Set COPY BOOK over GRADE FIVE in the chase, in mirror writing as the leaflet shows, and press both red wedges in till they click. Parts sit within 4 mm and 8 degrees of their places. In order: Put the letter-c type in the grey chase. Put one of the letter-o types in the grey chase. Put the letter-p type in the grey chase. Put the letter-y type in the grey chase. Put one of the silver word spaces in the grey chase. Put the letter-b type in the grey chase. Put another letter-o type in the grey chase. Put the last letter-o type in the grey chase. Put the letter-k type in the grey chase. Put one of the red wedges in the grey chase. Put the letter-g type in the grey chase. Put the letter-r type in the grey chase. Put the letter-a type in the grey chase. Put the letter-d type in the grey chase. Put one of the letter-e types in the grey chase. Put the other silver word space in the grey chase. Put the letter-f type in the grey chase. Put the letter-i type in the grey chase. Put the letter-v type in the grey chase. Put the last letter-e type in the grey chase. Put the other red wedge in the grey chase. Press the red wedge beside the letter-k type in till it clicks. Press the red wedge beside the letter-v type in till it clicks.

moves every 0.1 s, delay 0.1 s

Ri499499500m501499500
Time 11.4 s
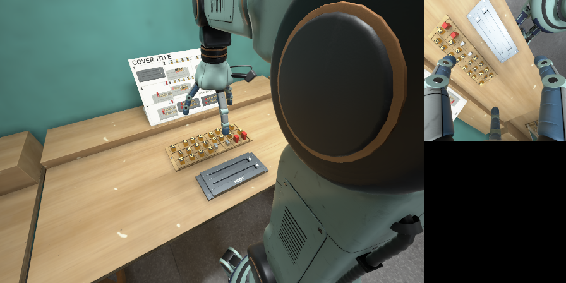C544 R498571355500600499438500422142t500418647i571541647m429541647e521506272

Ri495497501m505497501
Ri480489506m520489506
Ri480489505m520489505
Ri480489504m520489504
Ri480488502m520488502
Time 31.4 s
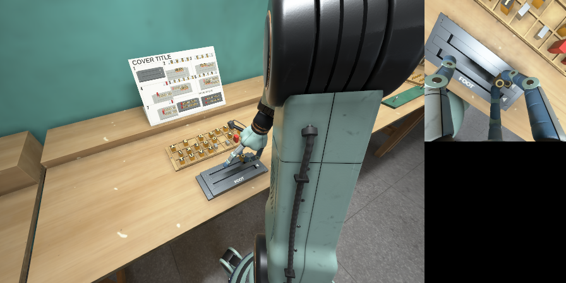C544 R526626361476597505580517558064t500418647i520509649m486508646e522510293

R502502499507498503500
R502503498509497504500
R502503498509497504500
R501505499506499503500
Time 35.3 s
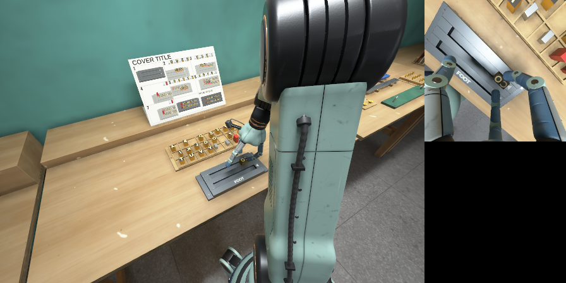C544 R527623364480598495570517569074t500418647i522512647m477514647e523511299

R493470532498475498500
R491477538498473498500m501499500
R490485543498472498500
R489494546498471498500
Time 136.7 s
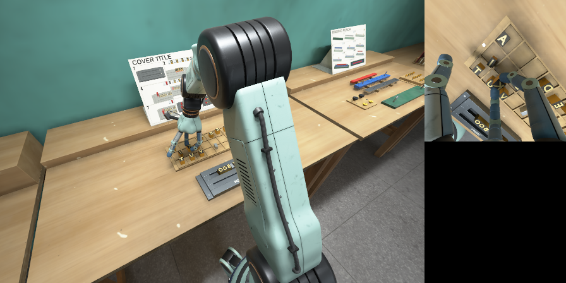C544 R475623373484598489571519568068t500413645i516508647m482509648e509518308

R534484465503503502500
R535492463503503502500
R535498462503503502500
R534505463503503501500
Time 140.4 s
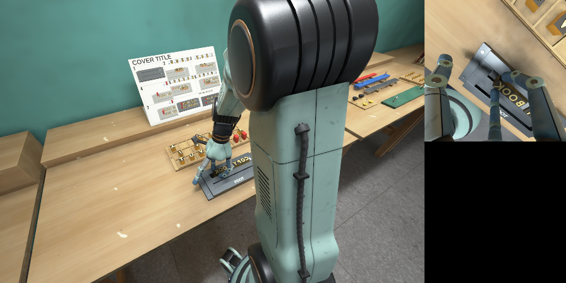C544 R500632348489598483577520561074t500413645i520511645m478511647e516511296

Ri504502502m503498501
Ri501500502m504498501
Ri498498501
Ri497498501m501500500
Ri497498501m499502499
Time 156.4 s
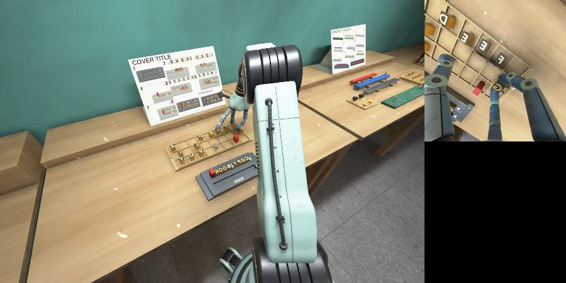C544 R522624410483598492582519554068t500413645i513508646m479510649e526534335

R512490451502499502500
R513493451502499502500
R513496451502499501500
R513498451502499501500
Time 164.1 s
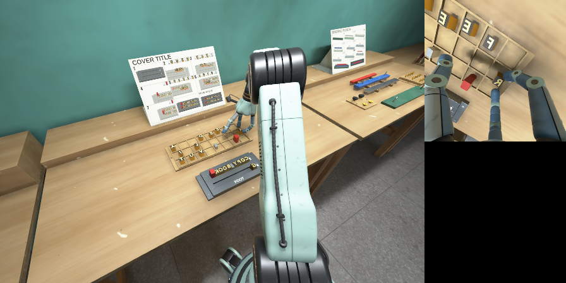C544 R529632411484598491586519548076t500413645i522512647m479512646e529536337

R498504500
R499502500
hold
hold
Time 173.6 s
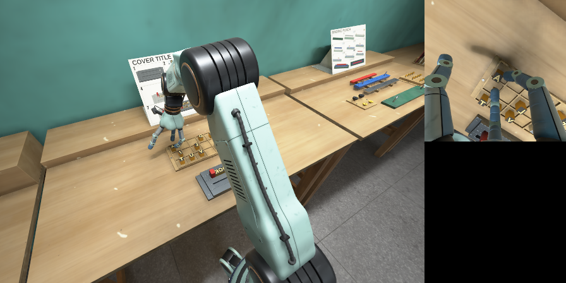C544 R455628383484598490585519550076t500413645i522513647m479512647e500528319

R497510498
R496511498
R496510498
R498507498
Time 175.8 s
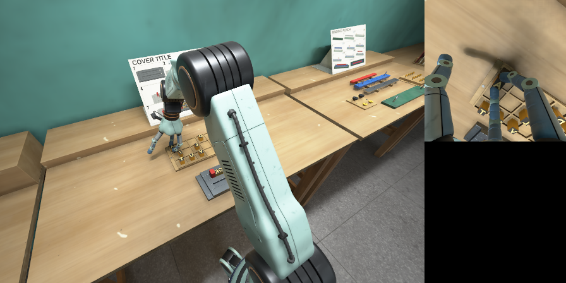C544 R453633382484598490585519550067t500413645i516509647m484508647e498530321

R502491499
R507483497500500501500
R520479491501500501500
R534478486502500501500
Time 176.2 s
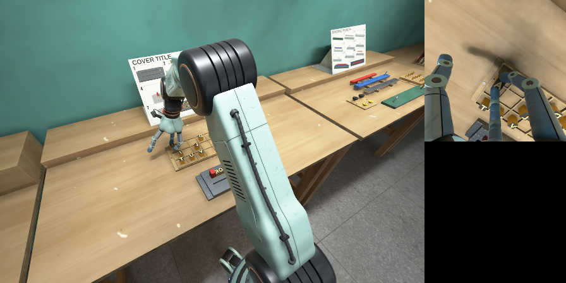C544 R455628381483598490584520550067t500413645i516509647m484509647e502525316

R543483482502500501500
R547489481502501501500
R549492480502501501500
R550494480502501501500
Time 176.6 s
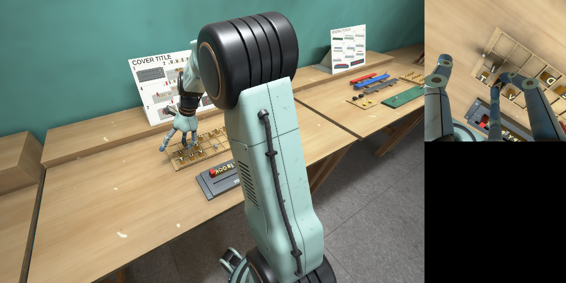C544 R474622374480598494584520550067t500413645i516509647m484509647e511515304

R549496480503501501500
R550498480503501501500
R549499479502500501500
R550501480502501501500
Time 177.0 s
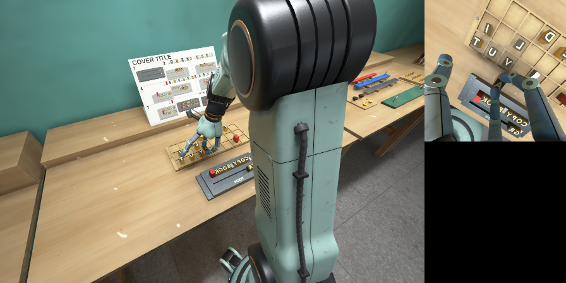C544 R492620366478597499584520550067t500413645i516509647m484509647e516511295

R549502480503501501500
R549503480
R548505480502500500500
R543507483502501500500
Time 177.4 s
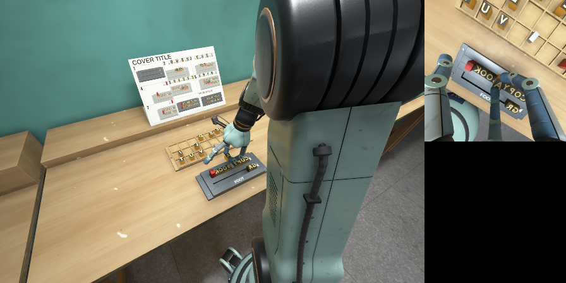C544 R514621357475597503584521550067t500413645i516509647m484509647e520508287

R532509488
R520510493
R510508497500500499500
R503505499
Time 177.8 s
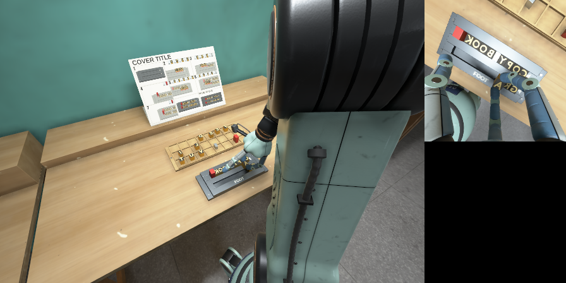C544 R527624352474596505585520549067t500413645i516509647m484509647e521508286

hold
hold
hold
R500505499501500500500
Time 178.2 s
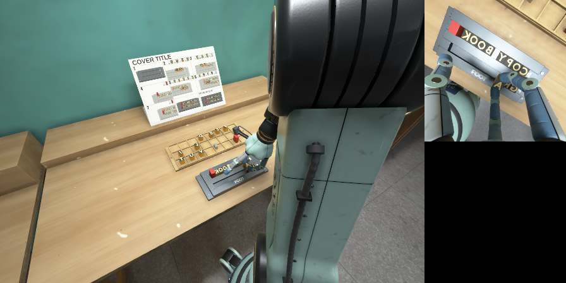C544 R528626351475597505585520549067t500413645i516509647m484509647e522508287

R500510499502499501500
R500510499
R500507500501500500500
R500504500
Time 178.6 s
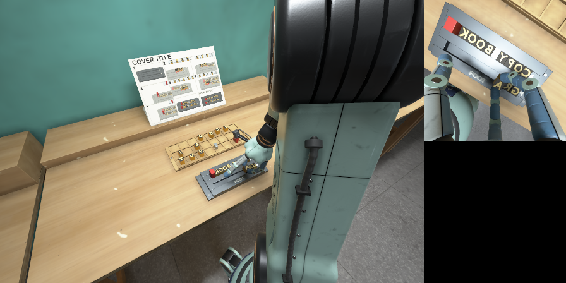C544 R528629351474596506584520550067t500413645i516509647m484509647e522508288

R500503499
R501502498
R502501497
R500501500496500497500
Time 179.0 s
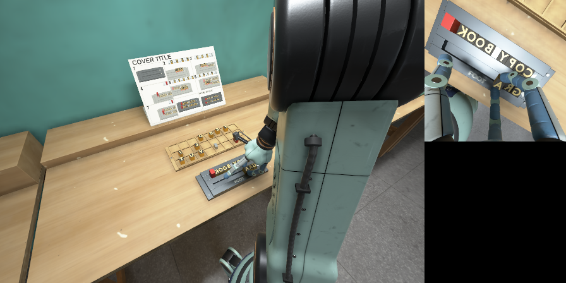C544 R528631350474596507584519550067t500413645i517509647m484509647e522508289

R499502502491500495500m508499497
R499504505487500494500i492499497m506499498
R500505506487500493500m505499498
R501504504492500495500m504500498
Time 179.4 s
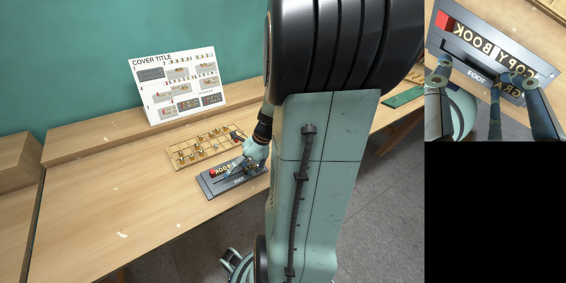C544 R528632351481598493586520548067t500413645i517509647m484509647e522510294

R501503502
Ri493500498m504500499
hold
hold
Ri504502499m497502499
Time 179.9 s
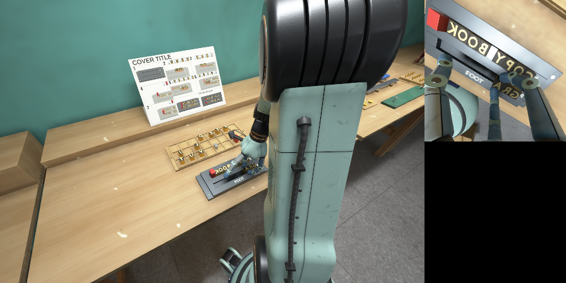C544 R529632352484598489586519547067t500413645i516508646m483508647e523511298

hold
Rm497503499
Ri504503500m497503499
Ri506505502m497502501
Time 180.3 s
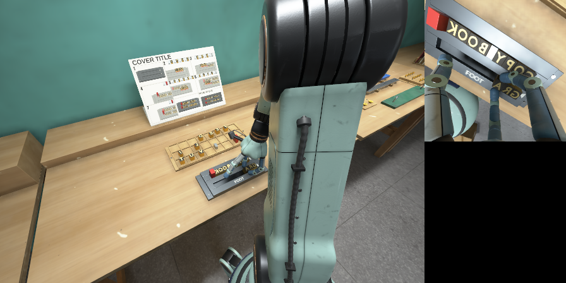C544 R529633352484598489586519547069t500413645i517508645m480510646e523511298

Ri507506503
Ri507507503m499500501
Rm499500502
Ri507506503m499499502
hold
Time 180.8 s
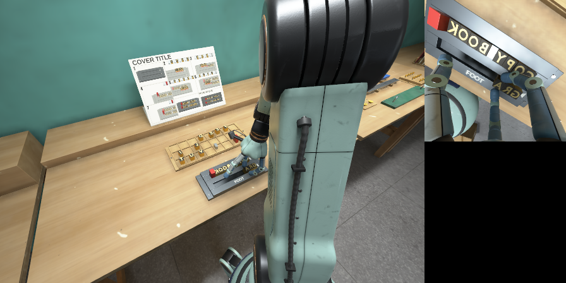C544 R529632352484598489586519547072t500413645i518510645m479511647e523511298

Ri508505502m498499501
R499503501500500501500i508505502m497500500
Ri509504502m496500500
Ri509503503m495501500
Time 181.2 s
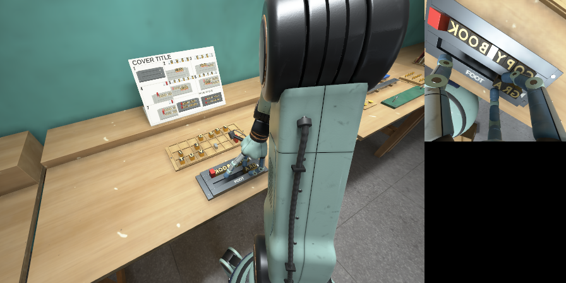C544 R529632352484598489586519547072t500413645i518511645m479510647e523511298

R499501501i509502502m495502500
R499493501i510501502m497503500
R497483503i510500502m501502500
R492472509i507499502m503500500
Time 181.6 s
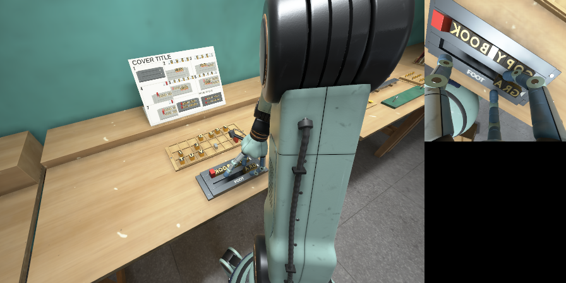C544 R528629352484598489586520547080t500413645i526511647m475512647e522510295

R486464516i499499501m503499500
R479466524i495501500m503499500
R473471530500501500500i493501499m502500500
R470479535
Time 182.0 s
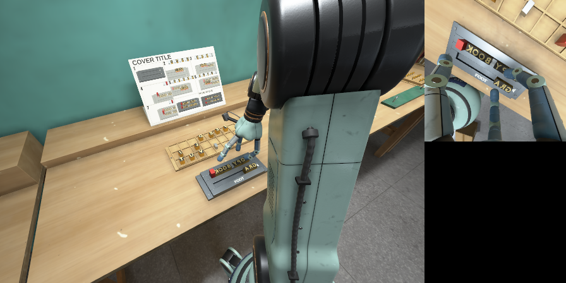C544 R520615362484598489587519546077t500413645i524512648m478511647e521510294

R468485537
R467491538501500501500
R466495538
R466501538
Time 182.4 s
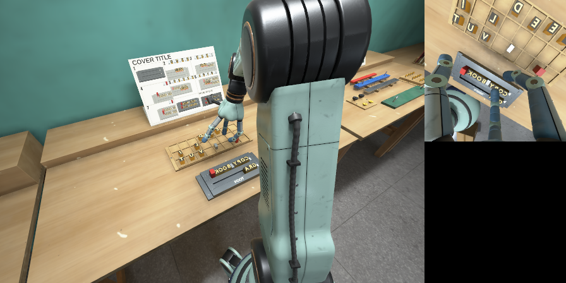C544 R508610377484598490587519546075t500413645i522512647m479512647e519513302

R466506538501501501500
R466513537
R467519535m500501500
R471526530
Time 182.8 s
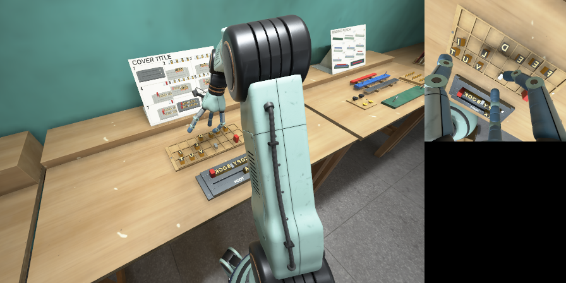C544 R491615394484598490587519545075t500413645i522512647m479512647e514523320

R477531523
R486528513
R493521505502501501500
R497513500
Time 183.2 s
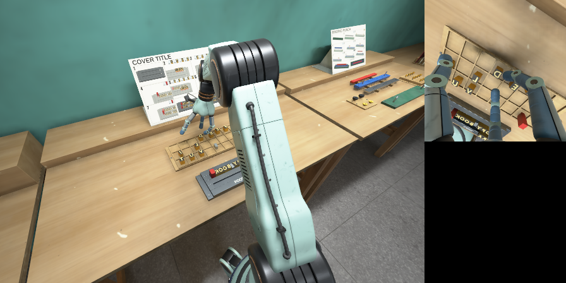C544 R484625401484598490587519545075t500413645i522512647m479513647e511530327

R499506499501500501500
hold
R500501500
hold
hold
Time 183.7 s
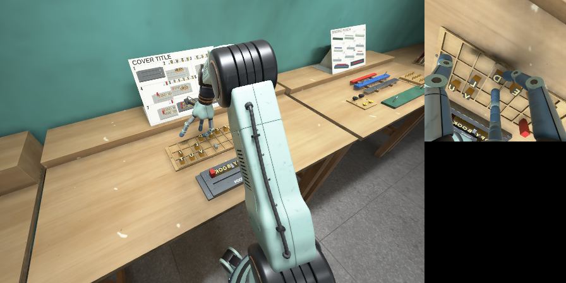C544 R484628401483598492587519545075t500413645i522512647m479513647e510531328

R498505499500499500500
R497510498500498500500
R496511497
R497509498
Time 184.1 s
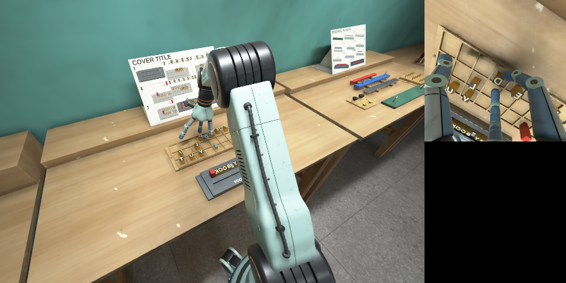C544 R483631400483598491586519547075t500413645i522512647m479513647e510531329

R498507499
R499505499
hold
hold
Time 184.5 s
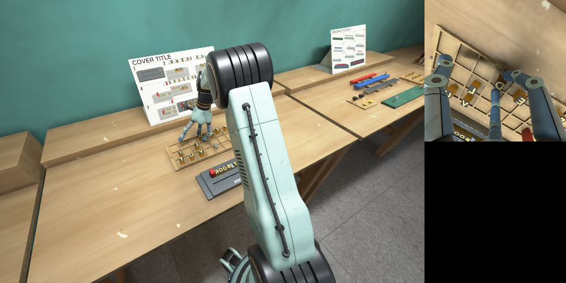C544 R482633399483598491586519547075t500413645i522512647m479513647e509532329

hold
Ri496498500m504498500
hold
Ri495498500m504497500
Ri496498500m504497500
hold
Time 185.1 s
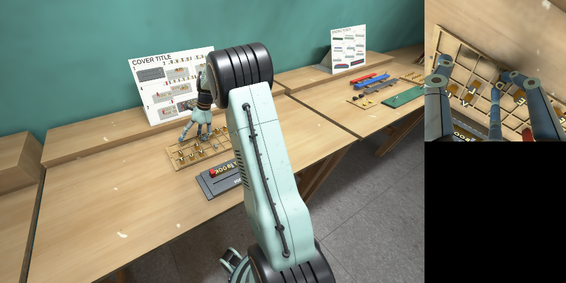C544 R482633399483598491586519547070t500413645i518510647m482510647e509532329

Ri495498499m505497499
Ri494497498m506497499
Ri492497497m507498498
Ri491498496m508498497
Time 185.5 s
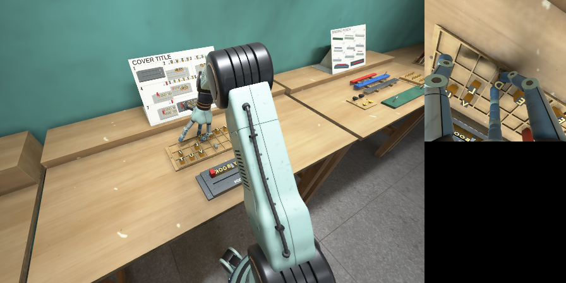C544 R482633399483598491586519547067t500413645i517508647m483508648e509532329

Rm509500496
Ri490500496
hold
R500498500
